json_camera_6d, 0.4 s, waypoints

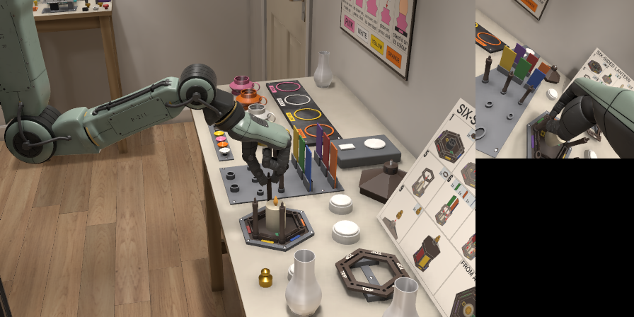R 68 39 1209, 11 88 47, 99 -14 5, 0, tips 20 41 148, 22 66 150, 8 53 76, -13 51 68. Base. Camera 1556, -3 -88 -47
{"arm": {"position": [0.068, 0.039, 1.209], "rotation": [-0.111, -0.456, 0.883, 0.988, -0.144, 0.049], "gripper": 0.000, "thumb": [0.020, 0.041, 0.148], "index": [0.022, 0.066, 0.150], "middle": [0.008, 0.053, 0.076], "ring": [-0.013, 0.051, 0.068]}, "base": [0.000, 0.000, 0.000]}

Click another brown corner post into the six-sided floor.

{"arm": {"position": [0.069, 0.042, 1.211], "rotation": [-0.111, -0.456, 0.883, 0.988, -0.144, 0.049], "gripper": 0.000, "thumb": [0.020, 0.041, 0.148], "index": [0.023, 0.067, 0.151], "middle": [0.008, 0.053, 0.076], "ring": [-0.013, 0.052, 0.068]}, "base": [0.000, 0.000, 0.000]}
